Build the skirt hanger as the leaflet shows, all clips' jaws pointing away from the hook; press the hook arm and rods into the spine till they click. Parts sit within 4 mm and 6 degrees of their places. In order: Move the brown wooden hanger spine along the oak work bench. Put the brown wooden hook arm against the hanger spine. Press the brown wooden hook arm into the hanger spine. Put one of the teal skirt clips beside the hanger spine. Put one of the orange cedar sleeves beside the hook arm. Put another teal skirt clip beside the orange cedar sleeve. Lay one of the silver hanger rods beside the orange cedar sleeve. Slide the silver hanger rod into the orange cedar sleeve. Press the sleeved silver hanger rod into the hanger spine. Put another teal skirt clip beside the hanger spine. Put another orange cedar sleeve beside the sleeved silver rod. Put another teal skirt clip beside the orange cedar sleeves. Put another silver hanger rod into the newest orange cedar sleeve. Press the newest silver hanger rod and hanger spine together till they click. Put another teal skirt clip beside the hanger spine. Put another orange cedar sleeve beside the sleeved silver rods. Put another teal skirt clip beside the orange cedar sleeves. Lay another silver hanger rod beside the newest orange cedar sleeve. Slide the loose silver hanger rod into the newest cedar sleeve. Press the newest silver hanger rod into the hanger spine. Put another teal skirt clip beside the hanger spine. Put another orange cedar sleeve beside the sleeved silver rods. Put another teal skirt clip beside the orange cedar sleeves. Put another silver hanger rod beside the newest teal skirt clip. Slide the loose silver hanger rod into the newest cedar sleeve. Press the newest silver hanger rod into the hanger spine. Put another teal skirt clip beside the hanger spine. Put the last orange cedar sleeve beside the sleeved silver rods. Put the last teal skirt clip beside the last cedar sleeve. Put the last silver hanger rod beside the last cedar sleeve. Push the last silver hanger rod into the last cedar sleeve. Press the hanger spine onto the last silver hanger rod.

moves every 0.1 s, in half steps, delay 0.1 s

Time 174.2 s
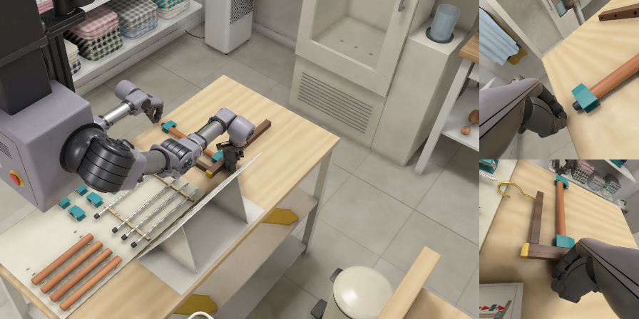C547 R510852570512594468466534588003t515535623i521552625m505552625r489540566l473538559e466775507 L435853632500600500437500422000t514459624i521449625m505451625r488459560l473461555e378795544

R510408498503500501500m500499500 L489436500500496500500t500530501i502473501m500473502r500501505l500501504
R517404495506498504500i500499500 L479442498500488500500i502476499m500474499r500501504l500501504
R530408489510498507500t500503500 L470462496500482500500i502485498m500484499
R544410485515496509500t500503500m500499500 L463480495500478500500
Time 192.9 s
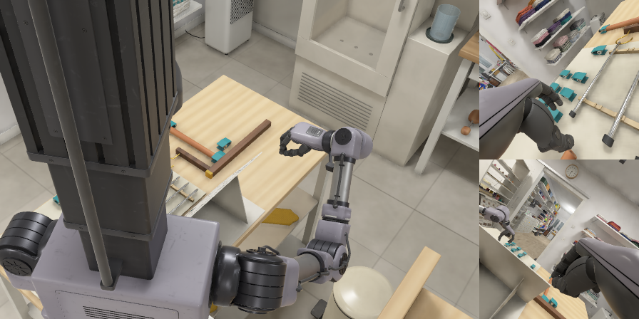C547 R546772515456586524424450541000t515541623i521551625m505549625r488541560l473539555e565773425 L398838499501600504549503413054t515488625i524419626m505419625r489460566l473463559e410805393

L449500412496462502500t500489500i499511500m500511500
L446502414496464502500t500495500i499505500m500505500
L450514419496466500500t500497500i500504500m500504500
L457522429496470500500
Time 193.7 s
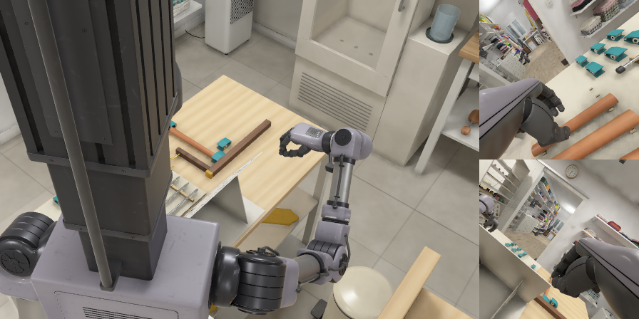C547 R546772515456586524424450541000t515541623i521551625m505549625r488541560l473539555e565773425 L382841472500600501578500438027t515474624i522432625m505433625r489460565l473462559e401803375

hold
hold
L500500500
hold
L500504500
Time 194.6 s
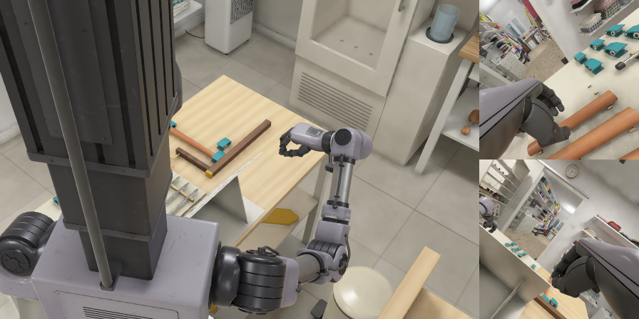C547 R546772516456586524424450541000t515541623i521551625m505549625r488541560l473539555e565773425 L382845472500600499579499438028t515475624i522432625m505432625r489460566l473462560e401803375

L500526500
hold
L500500500
hold
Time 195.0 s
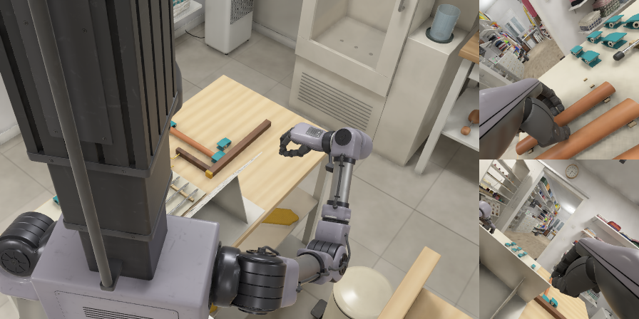C547 R546772516456586524424450541000t515541623i521551625m505549625r488541560l473539555e565773425 L382851472501600500579499438028t515475624i522432625m505432625r489460566l473462560e401803374

Lt500499500i500501500m500501500
Lt500496500i500504500m500504500
hold
Lt500496500i500504500m500504500
Lt500496500i500504500m500503500
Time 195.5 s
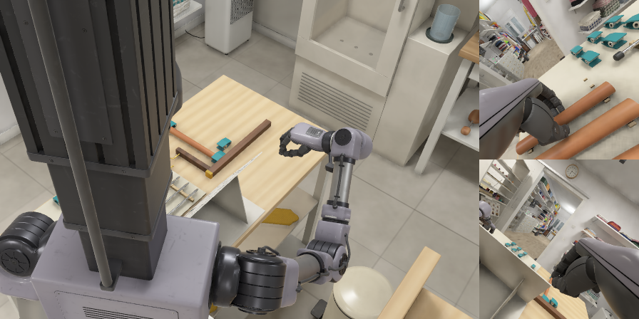C547 R546772516456586524424450541000t515541623i521551625m505549625r488541560l473539555e565773425 L382851472501600500579499438022t515472624i522435625m505435625r489460566l473462560e401803374

Lt500495499i500502500l500500499
Lt501483495i499507498m500508497r500500497l500500498
Lt503472489i499513495m500513494l500500497
L500496500t503474490r500500497
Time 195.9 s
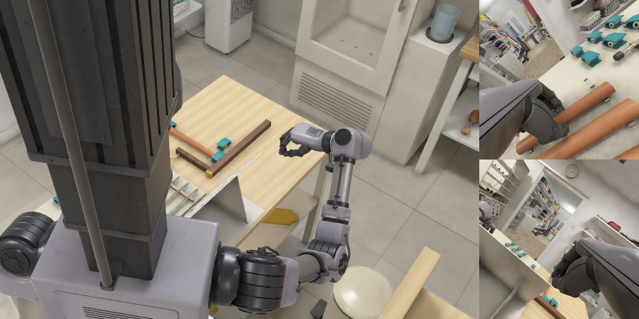C547 R546772516456586524424450541000t515541623i521551625m505549625r488541560l473539555e565773425 L383851472501600500579499438018t515470624i522436625m505436625r489460565l473462559e401803374

L500472500t503476491r500500497l500500498
L500448504500502500500t503478492i499512496m500512495r500500497l500500498
L500440522500508500500l500500498
L502444542500516500500t502480493i499511497m500511496r500500497l500500498
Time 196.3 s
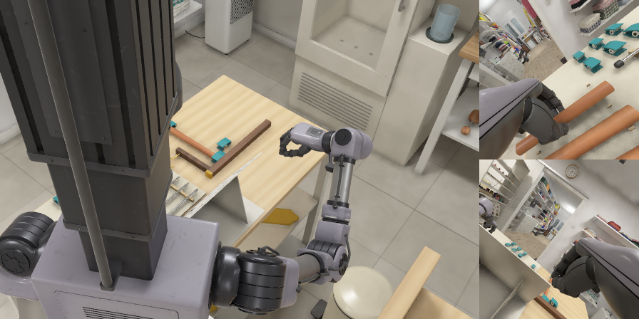C547 R546772515456586524424450541000t515541623i521551625m505549625r488541560l473539555e565773425 L383844472501600500578499437017t515469624i522437625m505437625r489460561l473462556e401803375

L504464563500524500500t502481494i499510497m500510496l500500498
L504486575500528500500t502482494r500499497l500499498
L504496579500530500500t502483494i499509497m500509496l500499498
L504498581500532500500t502484495r500499498l500499498
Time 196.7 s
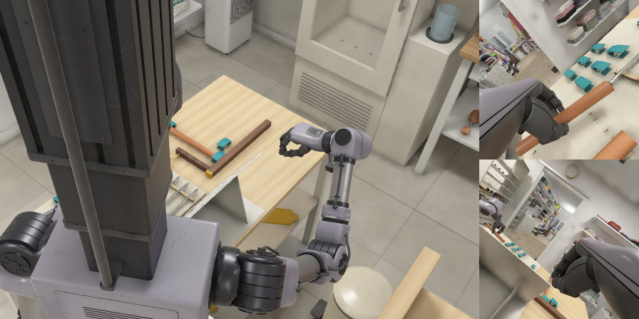C547 R546772516456586524424450541000t515541623i521551625m505549625r488541560l473539555e565773425 L383838489501600499562499422017t515469624i522437625m505437625r488459558l473462553e396804389

L504500579502532500500m500508497r500499498l500499498
L504500575502530500500m500509497
L503500545500518500500t501483495r500499499l500499499
L501500514
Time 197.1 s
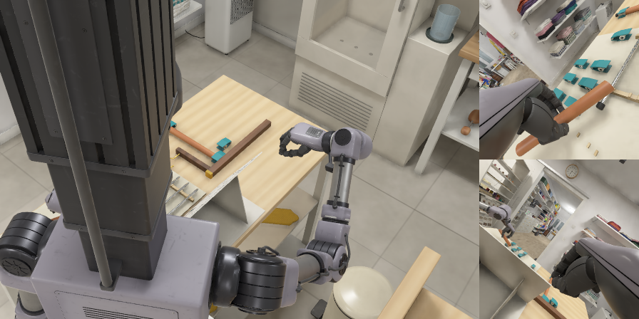C547 R546772516456586524424450541000t515541623i521551625m505549625r488541560l473539555e565774425 L384838503500600499546499411018t515470624i522437625m505437625r488458556l472461551e393804400

hold
hold
B501501499
Lt502484495i499508498m500508497 B504504493
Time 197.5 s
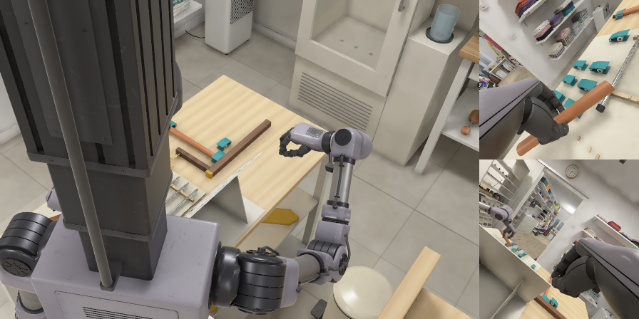C547 R546772516456586524424450541000t515541623i521551625m505549625r488541560l473539555e565773425 L384838503500600499545499411018t515470624i522437625m505437625r488458556l472460551e393804401

B509511483
B516518471
B523525459
Lt502485496i499507498 B529532448
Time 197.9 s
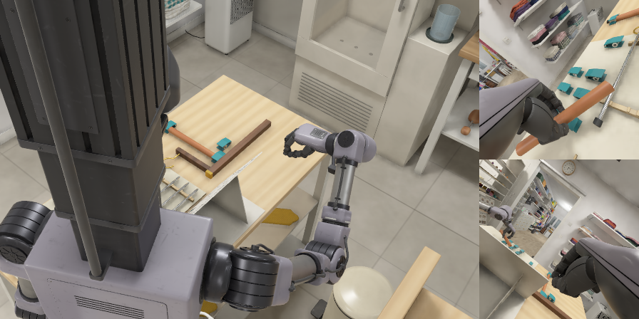C547 R550772515458586527427450546000t515541623i521551625m505549625r488541560l473539555e564773425 L387838514500600499539499408018t515470624i522437625m505437625r488458556l472460551e391804409

Lt502486496m500507497 B534537440
B538540433
Lt501486496 B541543429
B543545425
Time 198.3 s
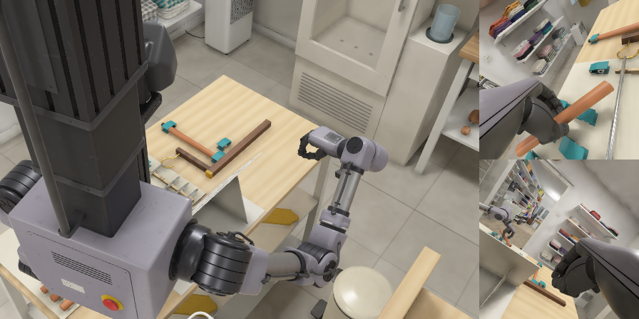C547 R561772515464586535437450559000t515541623i521551625m505549625r488541560l473539555e558774423 L402838544500600499521499402018t516470624i522437625m505437625r488458556l472460551e385804439

B543544425
B542543426
B540542430
B536539436
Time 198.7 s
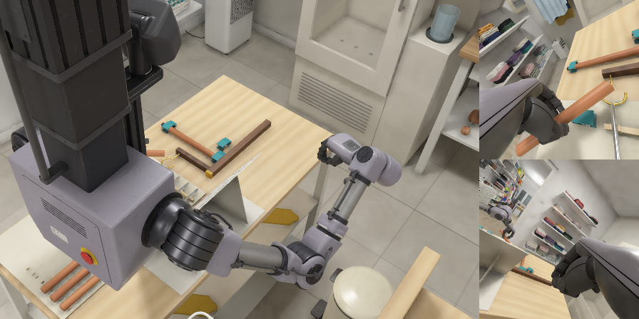C547 R576772510474586543454450573000t515541623i521551625m505549625r488541560l473539555e549774422 L430838579500600499496499400018t515470624i522437625m505437625r488458556l472460551e387804486

B532534443
B528530450
B522524460
B515517472
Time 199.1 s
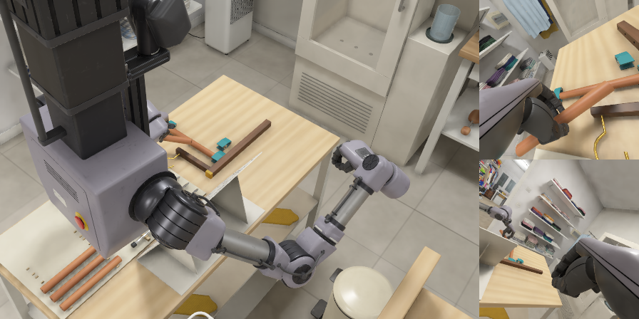C547 R585772506480586547466449579000t515541623i521551625m505549625r488541560l473539555e544774422 L450837597499600499480499402018t515470624i522437625m505437625r488458556l472460551e394804510

B508509485
hold
hold
L500500500502500499500
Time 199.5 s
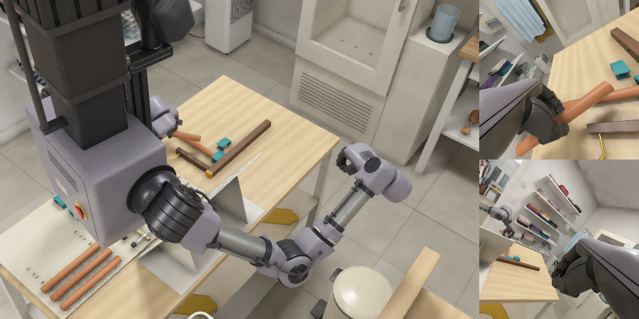C547 R586772505482586547468450580000t515541623i521551625m505549625r488541560l473539555e543773423 L454838599500600499478499403018t515470624i522437625m505437625r488458556l472460551e396804515

hold
hold
hold
L522500522500514500500
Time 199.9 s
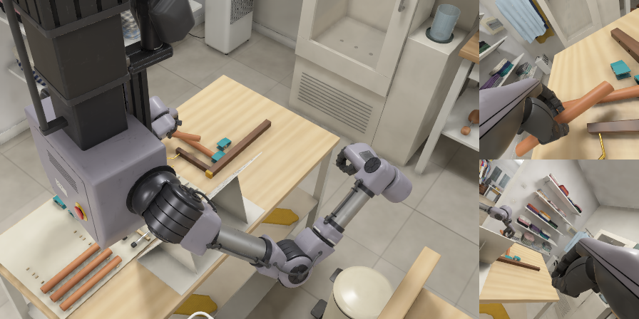C547 R586772504482586547468450580000t515541623i521551625m505549625r488541560l473539555e543773423 L454838599500600500478500403018t515470624i522437625m505437625r488458556l472460551e395804514

L545500545500526500500
L555496557500530500500
L551498555500530500500
L550500553502532499500
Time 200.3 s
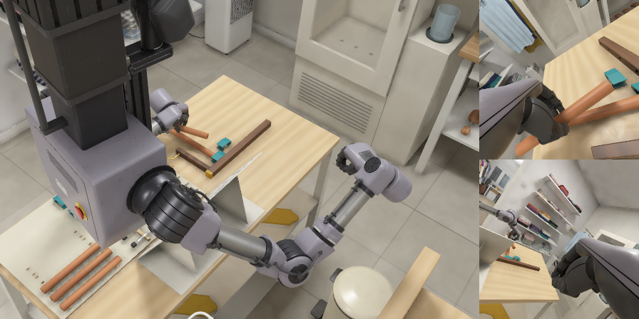C547 R586772505482586547468450580000t515541623i521551625m505549625r488541560l473539555e543773423 L463838608500600500460499408018t515470624i522437625m505437625r488458556l472460551e401802522

L552500552503532501500
L551512550503528501500
L543528543500524500500
L524548525500516500500
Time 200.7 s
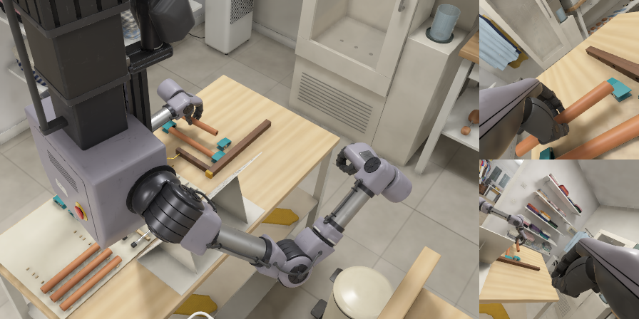C547 R586772505482586547468450580000t515541623i521551625m505549625r488541560l473539555e543774423 L475841621499600500439499421018t515470624i522437625m505437625r488458556l472460551e413796536

L507560510
L500542500
L499516498
hold
